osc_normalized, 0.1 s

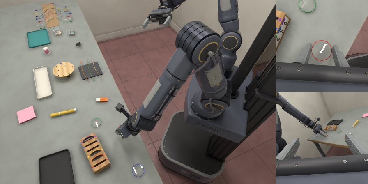R 444 -60 1077, -2 100 -7, 94 -1 -33, 110. L 383 427 843, 50 -13 -86, -28 -96 -2, 49. Camera 154 777 1609, 26 -58 -78, -90 -43 2

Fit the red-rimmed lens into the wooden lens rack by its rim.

[0.000, 0.000, 0.000, 0.000, 0.000, 0.000, -1.00, 0.005, 0.031, 0.047, 0.042, 0.097, -0.018, 0.14]
